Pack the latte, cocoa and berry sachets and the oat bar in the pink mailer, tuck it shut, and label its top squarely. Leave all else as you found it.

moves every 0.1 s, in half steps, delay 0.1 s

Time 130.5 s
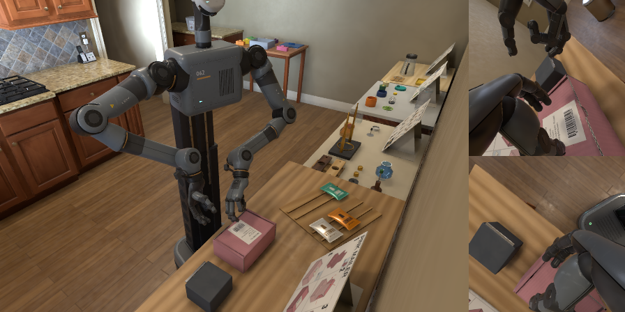C533 R474696451567546442455588518058t517509624i527584625m506585625r487540566e386604458 L500708468525594477548508587060t517492624i527416625m506415624r487460566e555652570

L537458572e543474567
L534464567e538472562
L525474548e526478546
L516484529e516484529
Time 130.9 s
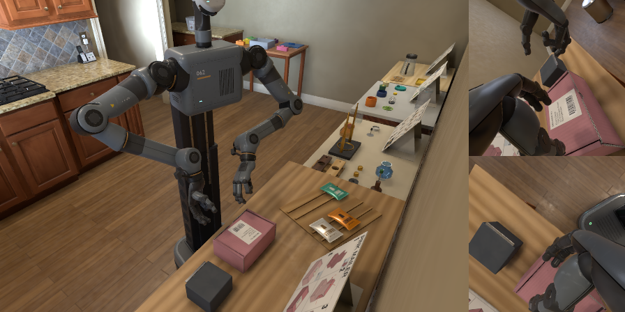C533 R474696451567546442455588518059t517509624i527585625m506585625r487540566e386604458 L508698482525594477548509587060t517492624i527416625m506415624r487460566e564646583

L507494513e508492514
L501498504500500500500e504496504
hold
L500500500
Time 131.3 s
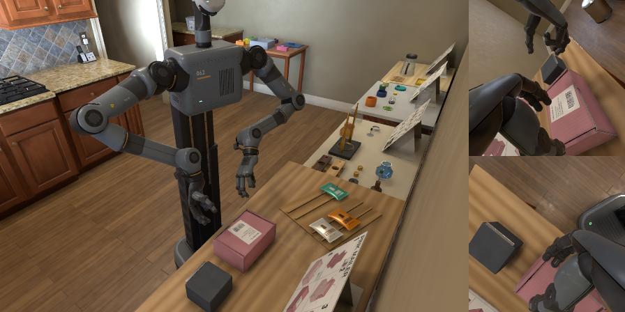C533 R474696451567546442455588518059t517509624i527585625m506585625r487540566e386604458 L510696486525594477548508587060t517492624i527416625m506415624r487460566e567644587

hold
hold
hold
hold
